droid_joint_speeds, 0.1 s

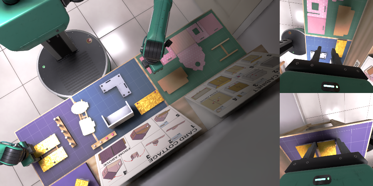R joints 104 57 -123 101 -86 68 -50, 577 -362 24, 0 0 -100, -100 -2 0, 71. L joints 87 63 -74 106 -87 103 -48, 551 365 199, 0 0 -100, 100 -3 0, 36. Torso joints 565. Base. Camera 821 137 1288, -17 10 -98, 53 85 0

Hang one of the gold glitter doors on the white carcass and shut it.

[0.00, -0.01, 0.00, -0.01, 0.00, 0.00, 0.00, 0.72, 0.00, 0.00, 0.00, 0.00, 0.00, 0.00, 0.00, 0.68, 0.000, 0.000, 0.000, 0.00]
